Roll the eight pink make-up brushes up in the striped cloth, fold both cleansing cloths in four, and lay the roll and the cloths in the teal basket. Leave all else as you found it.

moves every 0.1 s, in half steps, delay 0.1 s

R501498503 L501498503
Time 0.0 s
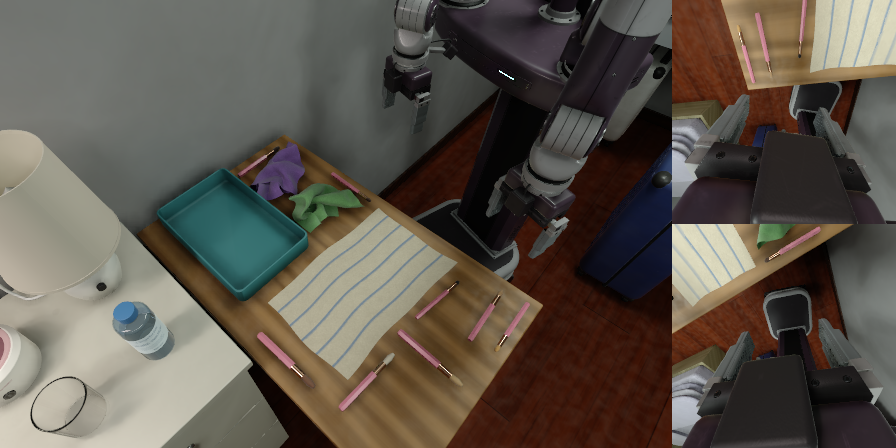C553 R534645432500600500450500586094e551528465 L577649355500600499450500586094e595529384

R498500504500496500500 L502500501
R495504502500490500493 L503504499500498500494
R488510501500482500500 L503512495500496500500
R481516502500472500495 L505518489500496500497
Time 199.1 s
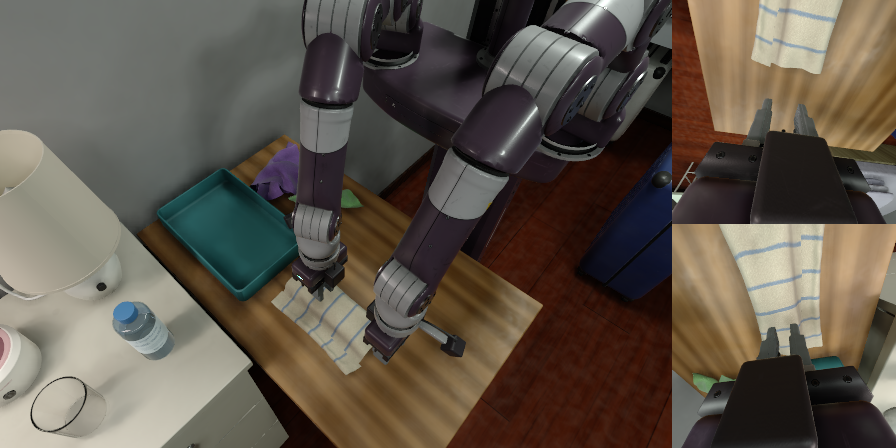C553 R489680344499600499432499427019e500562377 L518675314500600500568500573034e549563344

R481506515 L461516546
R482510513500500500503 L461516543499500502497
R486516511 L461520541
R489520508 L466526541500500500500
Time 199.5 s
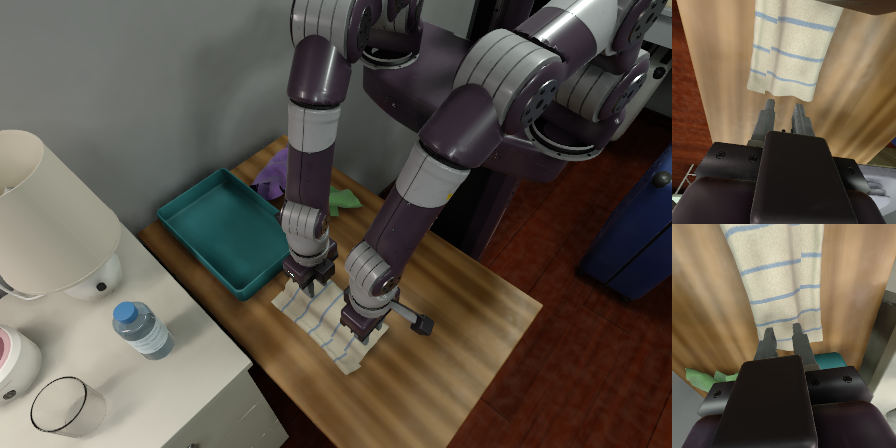C553 R484683347500600500432500426026e497564377 L509680324500600500568500573027e543566349

R494522504 L470534537
R496522503 L473538531
R499518502 L483534521
R502512501 L496526509
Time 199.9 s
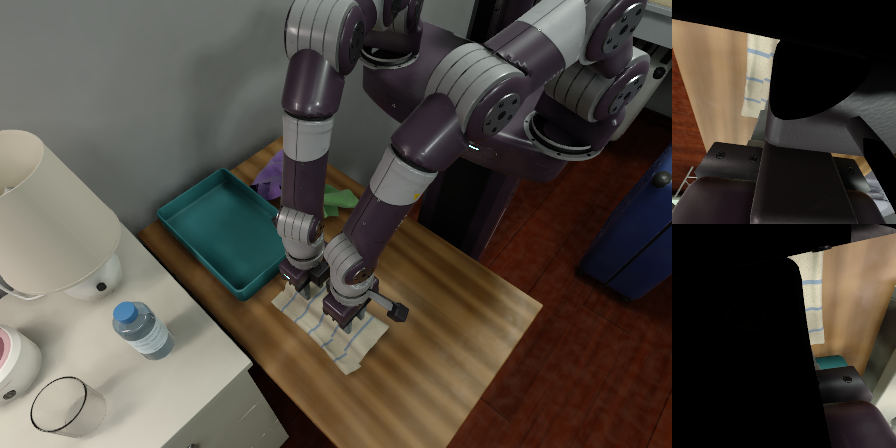C553 R483687348500600500432500426026e496568377 L503687330501600500568500573027e538573351

L502516501
R501500503
L502498501
hold
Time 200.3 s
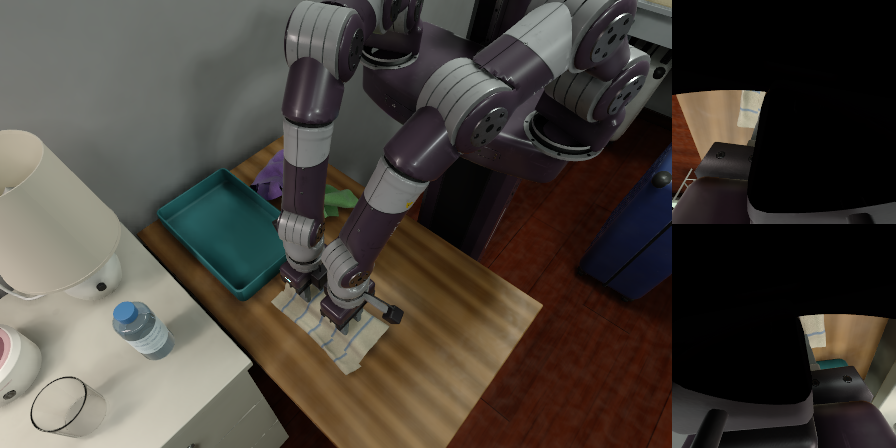C553 R483689348500600500432500426026e496569377 L503690330500600500568500573027e538575351

hold
R502500501
L501500503
hold
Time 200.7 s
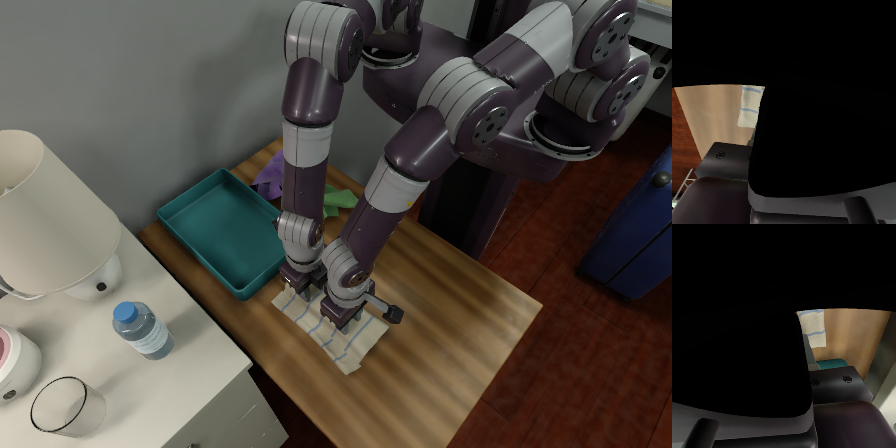C553 R483689348500600500432500426026e496569376 L503690330500600500568500573027e538575351

L502500501
R502500501 L502500501
hold
R501500503
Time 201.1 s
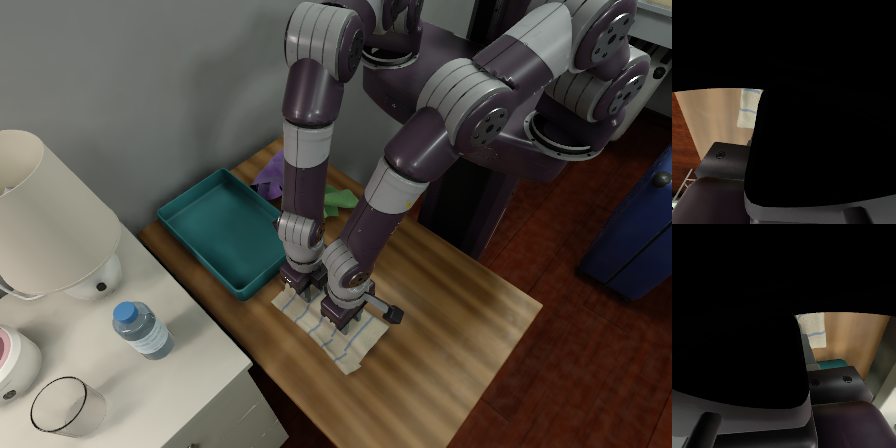C553 R483689348500600500432500426026e496569376 L503690330500600500568500573027e538576351

R499500502 L500500500
hold
hold
L501498503
hold
